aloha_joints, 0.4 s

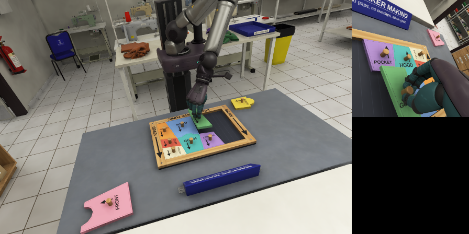R joints -56 54 -47 129 12 -4 54, 435 -15 920, -4 -10 -99, 76 -65 3, 6, tips 15 36 124, 24 59 125, 6 56 125, -10 42 57, -22 41 52. Torso joints 783. Base. Camera 1116 -211 1431, -80 11 -59, 22 97 -12
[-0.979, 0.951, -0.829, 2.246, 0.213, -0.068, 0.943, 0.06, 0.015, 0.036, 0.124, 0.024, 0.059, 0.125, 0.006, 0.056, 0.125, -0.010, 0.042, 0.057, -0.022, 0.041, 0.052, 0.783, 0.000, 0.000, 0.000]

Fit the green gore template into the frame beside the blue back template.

[-1.016, 1.018, -0.806, 2.217, 0.279, -0.030, 0.995, 0.00, 0.016, 0.044, 0.122, 0.023, 0.055, 0.124, 0.006, 0.052, 0.123, -0.010, 0.042, 0.057, -0.021, 0.041, 0.052, 0.783, 0.000, 0.000, 0.000]
